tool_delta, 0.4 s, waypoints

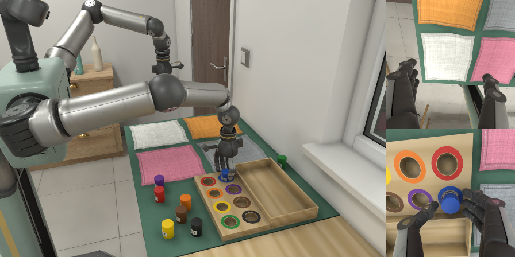R 112 667 926, 0 100 0, -27 0 96, 48, tips 0 -34 145, 23 31 147, 0 32 147, -23 31 146. L -143 494 1333, 0 100 0, 27 0 -96, 126, tips 0 76 145, 23 -74 147, 0 -74 147, -23 -74 147. Base. Camera 721, -1 46 89, 100 2 0

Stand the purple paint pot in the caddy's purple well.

R510502468500501500505t500497500i500504500m500503500r500504500 L500500500500500500500 B500500500
